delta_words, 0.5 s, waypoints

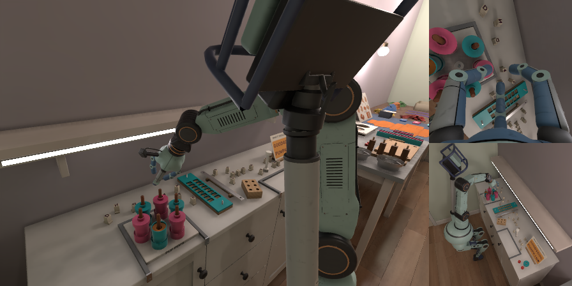R -170 397 639, -46 84 30, 17 -24 95, 35, tips 0 -25 147, 22 13 147, -22 13 147. Base. Camera 573, 2 38 93, 100 -5 0

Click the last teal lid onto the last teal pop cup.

R right 1 away 1 tipaway 0 open 1t500500500i499499500m500500500 B501449499
